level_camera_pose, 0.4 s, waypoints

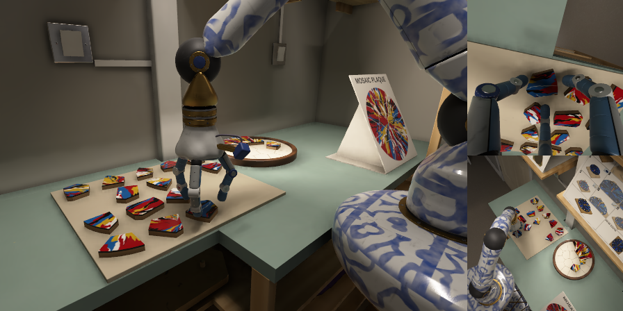R -58 250 474, 0 100 1, -91 0 -42, 64, tips 0 -40 147, 34 20 147, -35 20 147. Base. Camera 294, 0 32 95, 100 -1 0
R485562369500600501409500458064t500500500i500500500m500500500 B500500500

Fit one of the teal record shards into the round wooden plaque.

R486567369500600499409499458064i501500500
